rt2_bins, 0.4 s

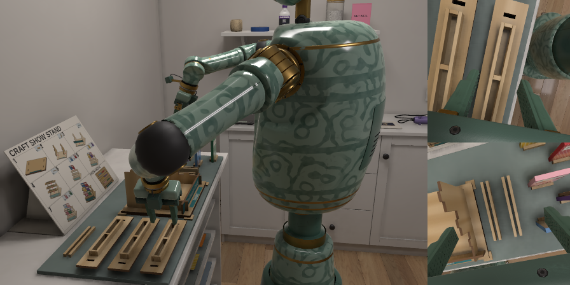R 554 -209 240, 33 10 -94, 27 -96 0, 110. L 319 265 109, 8 -30 -95, -96 -28 0, 50. Base. Camera -238 1067 636, 43 -85 -31, -90 -44 -2

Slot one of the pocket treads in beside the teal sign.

0 128 128 128 128 128 128 1 128 129 120 128 128 128 140 128 128 128
